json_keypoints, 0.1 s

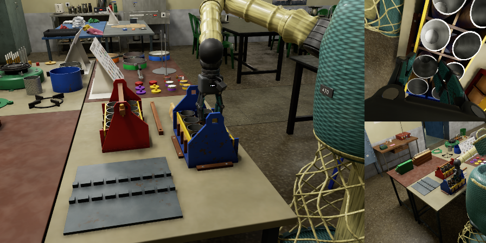R 513 -208 909, 0 -1 -100, 100 0 0, 54. Base. Camera 808 785 1337, -17 -90 -41, -98 20 -1
{"arm": {"points": [513.3, -206.8, 1028.6, 475.6, -208.0, 908.7, 549.8, -207.9, 908.4]}, "base": [0.0, 0.0, 0.000]}

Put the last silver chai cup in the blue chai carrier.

{"arm": {"points": [513.6, -206.4, 1023.3, 478.8, -207.6, 903.4, 547.8, -207.4, 903.2]}}
